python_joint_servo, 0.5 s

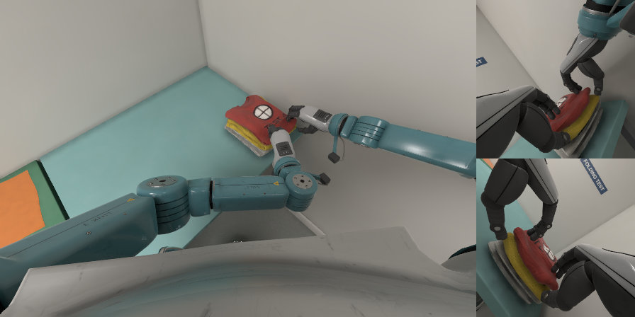R joints 44 66 -68 106 19 -8 32, 515 -247 97, 47 15 -87, 61 65 44, 38, tips 15 20 124, 21 74 125, 4 72 125. L joints 48 -17 -94 74 -29 -95 100, 444 -162 97, 57 -4 -82, -82 -12 -57, 38, tips 15 -20 124, 21 -74 125, 5 -73 125. Torso joints 338. Base. Head -6 60. Camera 124 -7 577, 50 -5 -87, -10 -99 0
right.servo_j([0.766, 1.149, -1.186, 1.852, 0.331, -0.148, 0.563])
right.gripper.move(0.038)
right.move_thumb(0.015, 0.020, 0.124)
right.move_index(0.021, 0.074, 0.125)
right.move_middle(0.004, 0.072, 0.125)
left.servo_j([0.829, -0.295, -1.635, 1.287, -0.504, -1.655, 1.742])
left.gripper.move(0.038)
left.move_thumb(0.015, -0.020, 0.124)
left.move_index(0.021, -0.074, 0.125)
left.move_middle(0.005, -0.073, 0.125)
torso.move(0.338)
base.move(0.000, 0.000, 0.000)
head.move(-0.103, 1.046)

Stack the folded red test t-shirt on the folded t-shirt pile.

right.servo_j([1.206, 1.247, -1.516, 2.022, 0.726, -0.393, 0.386])
right.gripper.move(0.036)
right.move_thumb(0.015, 0.021, 0.124)
right.move_index(0.021, 0.073, 0.125)
right.move_middle(0.004, 0.073, 0.125)
left.servo_j([0.853, -0.216, -1.489, 1.574, -0.364, -1.711, 1.631])
left.gripper.move(0.037)
left.move_thumb(0.015, -0.021, 0.124)
left.move_index(0.021, -0.073, 0.125)
left.move_middle(0.004, -0.073, 0.125)
